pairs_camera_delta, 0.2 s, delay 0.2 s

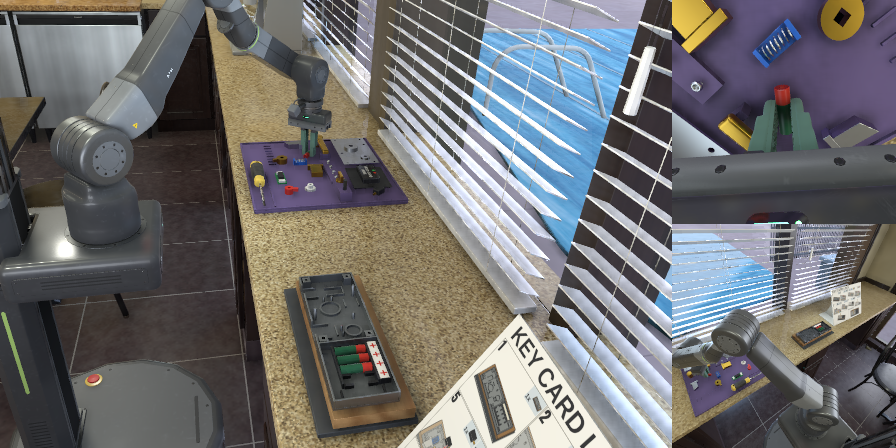R -76 -206 1614, -5 86 51, -92 -23 30, 12. Base. Camera 1544, 5 -86 -51

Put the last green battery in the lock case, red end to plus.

position x=+4 y=-30 z=-35 rotation rx=-0.7 ry=+7.3 rz=+3.8 grip=-12 | base forward=+0 left=+0 turn_left=+0.0
